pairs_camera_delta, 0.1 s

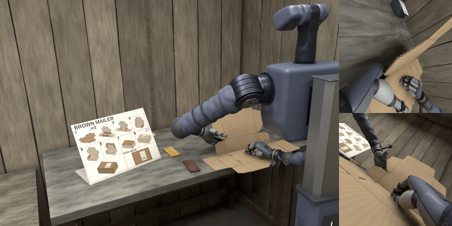R 438 224 1628, -56 41 72, -46 -88 14, 0, tips 14 52 120, 21 57 126, 4 54 126, -13 50 122, -28 49 110. L 310 139 1619, 91 27 -30, -22 -28 -93, 96, tips 15 12 123, 21 -107 124, 4 -108 125, -12 -105 123, -28 -104 102. Base. Camera 1522, -4 -95 -30

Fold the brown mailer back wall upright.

R: position x=+0 y=+17 z=+4 rotation rx=-2.1 ry=+0.0 rz=-0.9 grip=+1 thumb thumb_x=+1 thumb_y=-4 thumb_z=+2 index index_x=+0 index_y=-9 index_z=-3 middle middle_x=+1 middle_y=-7 middle_z=-2 ring ring_x=+1 ring_y=-3 ring_z=-1 little little_x=+0 little_y=+1 little_z=+0 | L: position x=-1 y=+7 z=-10 rotation rx=+6.4 ry=+6.9 rz=+2.1 thumb thumb_x=+0 thumb_y=+0 thumb_z=+0 index index_x=+0 index_y=-1 index_z=-1 middle middle_x=+0 middle_y=+1 middle_z=+0 ring ring_x=+1 ring_y=+3 ring_z=+0 little little_x=+0 little_y=-1 little_z=-1 | base forward=+0 left=+0 turn_left=+0.0
